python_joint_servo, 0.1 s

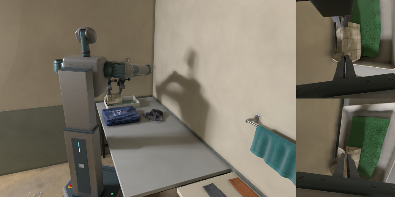R joints 81 22 -106 88 -116 47 -45, 721 -16 150, 36 29 -88, -75 -46 -46, 10. L joints 78 21 -104 102 46 -83 36, 655 87 150, 46 15 -88, -70 -54 -46, 4. Torso joints 834. Base. Camera -1301 -747 900, 92 18 -36, 20 -98 2
right.servo_j([1.413, 0.388, -1.843, 1.528, -2.028, 0.826, -0.787])
right.gripper.move(0.010)
left.servo_j([1.360, 0.371, -1.817, 1.788, 0.803, -1.447, 0.621])
left.gripper.move(0.004)
torso.move(0.834)
base.move(0.000, 0.000, 0.000)

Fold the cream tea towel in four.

right.servo_j([1.393, 0.407, -1.852, 1.557, -2.056, 0.827, -0.765])
right.gripper.move(0.005)
left.servo_j([1.332, 0.357, -1.825, 1.797, 0.781, -1.451, 0.646])
left.gripper.move(0.005)
